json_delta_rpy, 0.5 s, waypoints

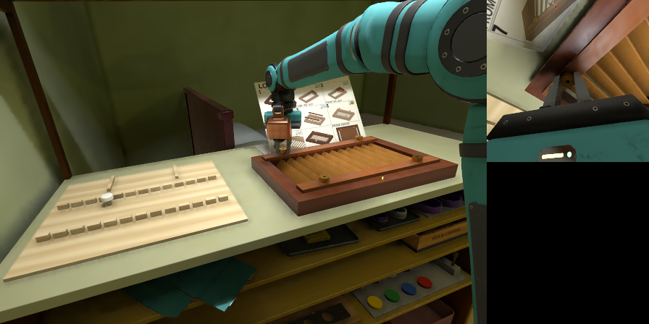R 751 174 67, 0 0 -100, -32 -95 0, 24. Base. Camera -43 322 346, 93 -2 -37, -4 -100 -7

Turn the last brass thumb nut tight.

{"arm": {"position": {"x": 0.3, "y": 0.0, "z": -0.5}, "rotation": {"roll": 0.3, "pitch": -0.1, "yaw": -70.9}, "grip": 0.18}}
